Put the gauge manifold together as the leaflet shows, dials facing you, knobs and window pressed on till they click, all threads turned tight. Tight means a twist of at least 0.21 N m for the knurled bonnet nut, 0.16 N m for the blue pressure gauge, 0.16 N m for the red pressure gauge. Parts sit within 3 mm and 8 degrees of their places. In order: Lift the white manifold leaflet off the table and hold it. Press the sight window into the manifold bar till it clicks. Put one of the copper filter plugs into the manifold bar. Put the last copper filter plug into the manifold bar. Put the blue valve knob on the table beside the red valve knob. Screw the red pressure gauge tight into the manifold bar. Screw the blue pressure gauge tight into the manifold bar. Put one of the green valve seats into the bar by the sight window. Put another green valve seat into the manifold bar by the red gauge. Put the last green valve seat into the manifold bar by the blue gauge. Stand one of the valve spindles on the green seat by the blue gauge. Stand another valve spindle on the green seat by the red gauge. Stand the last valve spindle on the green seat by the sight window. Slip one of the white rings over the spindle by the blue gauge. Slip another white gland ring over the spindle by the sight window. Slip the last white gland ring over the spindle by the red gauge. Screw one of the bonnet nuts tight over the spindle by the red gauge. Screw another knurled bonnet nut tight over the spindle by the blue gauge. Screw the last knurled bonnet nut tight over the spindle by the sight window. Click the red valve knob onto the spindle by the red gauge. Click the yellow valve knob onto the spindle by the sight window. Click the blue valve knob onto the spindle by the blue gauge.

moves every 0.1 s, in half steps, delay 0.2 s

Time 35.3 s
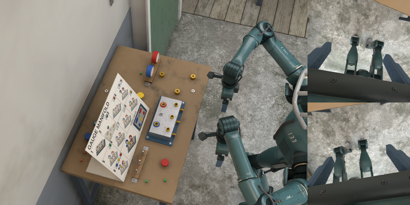C558 R574881492500600500520500598110e615839553 L561865418501600500518500598110e584823348

hold
B503499499
B511497498
B522494496
B533491494
B542488492
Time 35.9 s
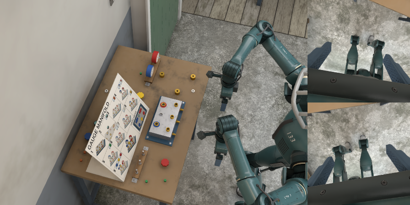C558 R571881494499600500520500598110e612839555 L557865420500600500519500598110e579823351

B550485491
B557484489
B562482488
B564482488
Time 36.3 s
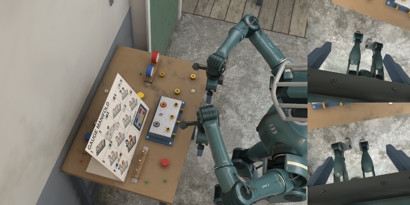C558 R553881507500600500523500597110e596839567 L538865433500600500521500598110e558823363

B564481488
B563482488
B560482488
B556484489
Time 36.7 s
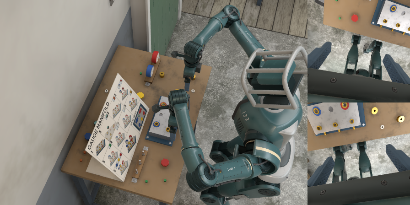C558 R530881524500600500526500596110e575839582 L512865451501600500525500597110e530823380

B549486491
B540489493
B530492494
B520494496
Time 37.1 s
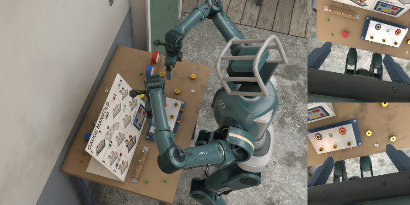C558 R512882538500600500529500596110e559839595 L492866466501600500528500596110e508823394

B509497498
hold
hold
hold
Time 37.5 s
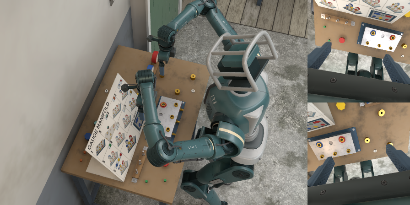C558 R508881542500600500530500595110e556839598 L488865469501600500529500596110e503823398

hold
hold
hold
L479502505503486497500
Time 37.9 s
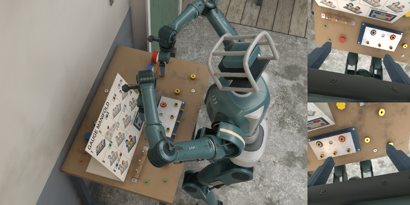C558 R508882542500600500530500595110e556839598 L488865469501600500529500596110e503823397

L453506512506470494500
L429510516507456491500
L414510521509446488500
L407510524508440487500e480508541
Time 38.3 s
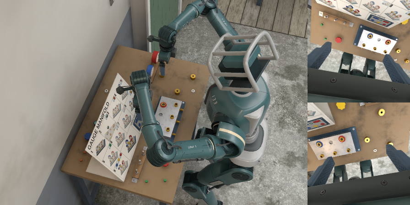C558 R508881542500600500530500595110e556839598 L479866471504600504509496599110e501824400

L407510524507440485500e480508547
L407510524507440485500e477514555
L407510524505440483500e476520564
L410510523504444482500e477522574
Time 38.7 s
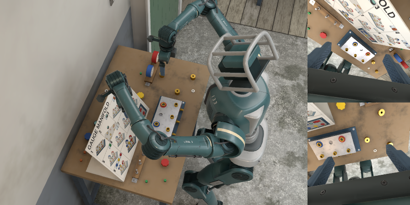C558 R508881542500600500530500595110e556839598 L459868476512598513465492593110e496827410

L417510523502448482500
L428508519501454485500
L444506515502464487500
L465504510502478493500
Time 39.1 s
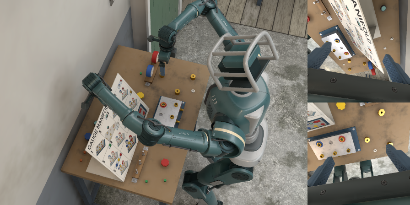C558 R508881542500600500530500595110e556839598 L441870481519596520431498573110e491833428

hold
hold
hold
hold
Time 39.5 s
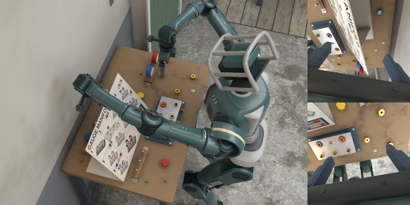C558 R508881542500600500530500595110e556839598 L436871482520595523424500566110e490836436

R493504498492510503460 L518510498499506503460
R484508497484520503460 L538522493498510505460
R477510495478530503460 L557530488496514508460
R475512494473536503460 L570536488497518510460
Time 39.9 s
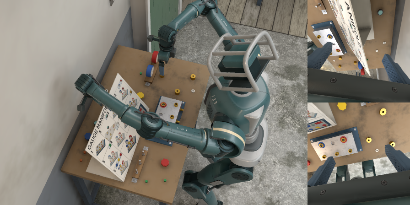C558 R507882541498600495536506593098e557840599 L440873481519596521427499568098e491834427

R473516495469538502460 L579542489497522510460
R468516494466542499460 L586546487497524510466e517492428
R466518493463544498465 L588548486495524510500e519492438
R465518491462544494500 L592550485493524511500e516496448
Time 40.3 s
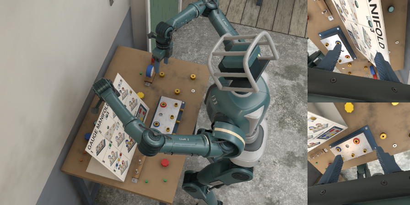C558 R500885540493596474561525576062e560846603 L457882479514598516438496579062e493832410

R466516493461542492500 L590550486493524511500e513500459
R466518493461540490500 L590550486494526508500e512500466
R466518495461538486500 L590550486494526506500e509500478
R466518493461538484500 L591550487493524509500
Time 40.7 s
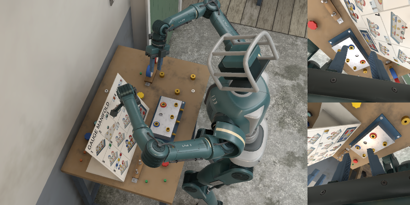C558 R493889538486586451582538543036e563853606 L476893476508599510454495589046e497831400

R464518494458536483500 L590550486493524509500
R466516493457534481500 L590548486492524507500
R466516493458532477500 L582546486491522505500
R466516493458530477500 L562536491493518505500e496492514
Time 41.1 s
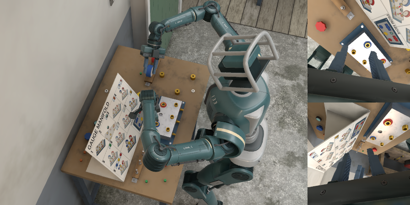C558 R486893537481570431594534508036e564861607 L496903473503600503471498596046e498831398

R465518491457528475500 L539522495497512503500
R466518493457524473500 L516508499
R464518494454522472500e483538489 L504502499
R466518493456520471500
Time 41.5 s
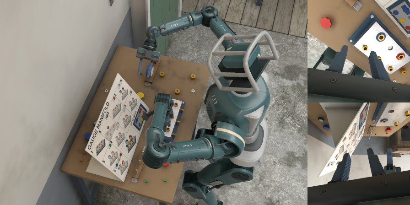C558 R478897535477550416597513481036e562869605 L505909471500600500480500598046e497830400

R466518493455518469500
R466518493455514467500
R466518493455512467500
R466518493455508467500
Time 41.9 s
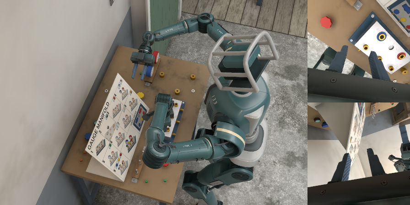C558 R471901534474526407593482469036e558878602 L505908471500600500480500598046e497830400

R470516493460506470500
R477512493469504477500
R486506496480502486500
R493502498492500494500
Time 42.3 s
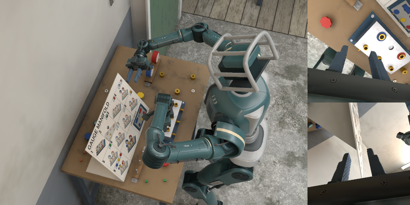C558 R464904533473503404585453474036e552888595 L505908471501600500480500598046e497830400

R497500499497500499500
R500500500
hold
R496500489
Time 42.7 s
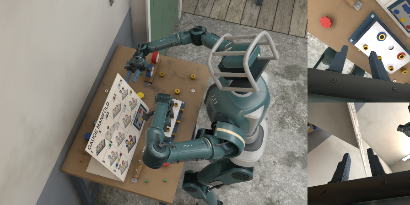C558 R464905532473500404583450476036e551889594 L505908471501600500480500598046e497830400

R490500465
R483500438
R477500415
R477500415e463502466
